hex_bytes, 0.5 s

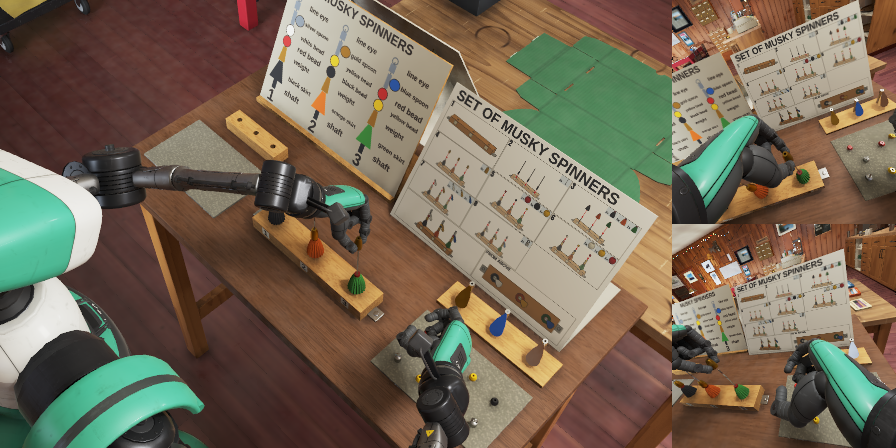R 135 1026 581, -47 58 67, 81 -1 58, 11, tips 18 28 106, 18 65 107, 6 43 74, -10 40 66, -22 39 60. L 41 1003 723, 23 95 -19, -66 1 -75, 3, tips 15 -35 124, 16 -59 125, 7 -45 63, -10 -43 56, -22 -42 51. Base. Camera 1181, 0 80 60, 100 -1 0

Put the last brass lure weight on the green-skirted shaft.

800800800800800800E2E8008008008008008008008008008008008008008008007D7802884800800800FFF800800800800800800800800800800800800800800800800800800
